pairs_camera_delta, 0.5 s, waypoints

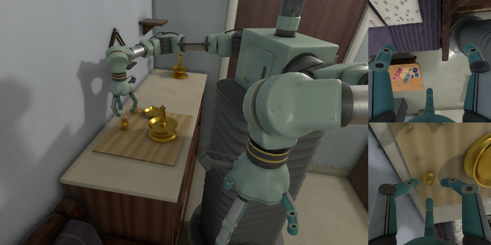R -273 -55 1024, -3 84 54, 56 46 -69, 53, tips 0 -35 147, 30 17 146, -30 17 147. L 116 177 426, -4 84 53, -27 -53 81, 142, tips 0 82 147, 71 -41 147, -71 -41 147. Base. Camera 624, 5 -84 -53

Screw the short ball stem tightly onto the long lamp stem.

R: position x=-5 y=+25 z=+14 rotation rx=-0.1 ry=-0.1 rz=+0.3 grip=+1 thumb thumb_x=+0 thumb_y=+0 thumb_z=+0 index index_x=+0 index_y=+0 index_z=+0 middle middle_x=+0 middle_y=+0 middle_z=+0 | L: position x=+0 y=+0 z=+0 rotation rx=+0.0 ry=+0.0 rz=+0.0 | base forward=+0 left=+0 turn_left=+0.0
